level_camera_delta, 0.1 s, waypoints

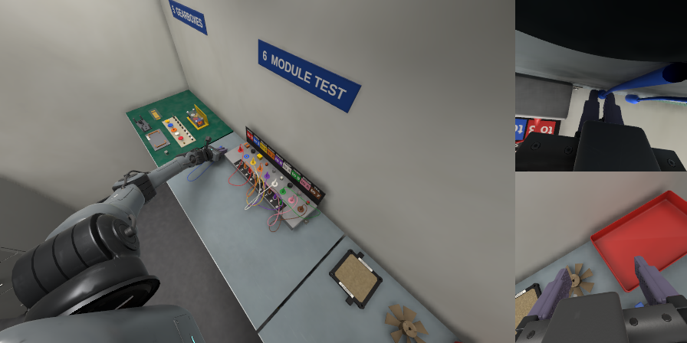R 501 579 -218, 71 67 20, 27 0 -96, 94. L -206 782 712, 51 50 70, -81 0 59, 11. Base. Head 50 55. Camera 802, 0 82 58, 100 0 0

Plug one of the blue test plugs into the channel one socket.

R500499500500499501500 L500475500500500500489 B500500500 E497500
